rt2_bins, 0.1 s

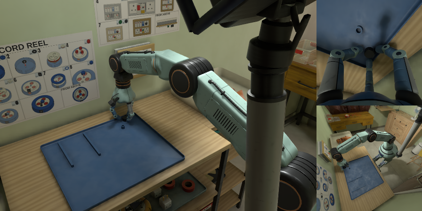R 642 79 21, -1 0 -100, 100 -1 -1, 36, tips 0 -26 147, 22 13 147, -22 13 146. Base. Camera -199 530 663, 68 -51 -53, -59 -81 1

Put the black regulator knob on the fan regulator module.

0 128 128 128 128 128 128 194 128 130 128 126 127 128 130 127 128 128 128 128
